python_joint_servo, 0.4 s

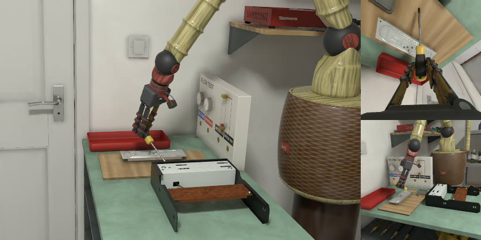R joints 10 28 44 76 -49 24 89, 666 -200 133, 20 -35 -92, 82 57 -4, 33. Torso joints 418. Camera 976 1344 620, -27 -92 -27, -96 26 5
arm.servo_j([0.174, 0.480, 0.770, 1.328, -0.860, 0.423, 1.557])
arm.gripper.move(0.033)
torso.move(0.418)

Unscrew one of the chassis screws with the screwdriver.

arm.servo_j([-0.004, 0.310, 1.060, 1.235, -1.233, 0.763, 2.292])
arm.gripper.move(0.030)
